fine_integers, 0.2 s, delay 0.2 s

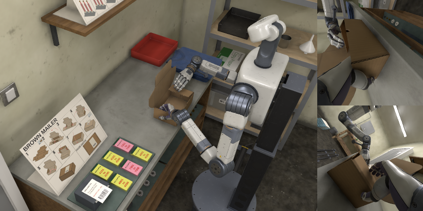R 483 -112 84, 30 65 -70, -27 76 59, 68, tips 15 5 124, 21 90 125, 4 87 125, -12 88 122, -27 90 109. L 485 110 32, 76 15 -63, -13 99 8, 6, tips 13 -37 123, 21 -58 124, 4 -59 124, -12 -59 121, -27 -58 109. Base. Camera -47 1266 1346, 31 -65 -69, -88 -48 5
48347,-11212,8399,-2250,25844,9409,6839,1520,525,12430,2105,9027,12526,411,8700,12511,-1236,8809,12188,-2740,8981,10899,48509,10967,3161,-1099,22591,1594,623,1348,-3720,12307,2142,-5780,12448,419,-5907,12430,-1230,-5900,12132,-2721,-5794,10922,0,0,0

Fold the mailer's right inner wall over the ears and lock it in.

48848,-10419,7324,-1882,26061,6493,6024,1523,1248,12428,2108,8607,12519,410,8539,12510,-1236,8309,12188,-2740,8480,10899,48630,11038,2259,-1096,22264,1718,0,1637,-4681,11984,2083,-5340,12269,430,-5781,12348,-1205,-5747,12053,-2730,-5785,10922,1,1,2
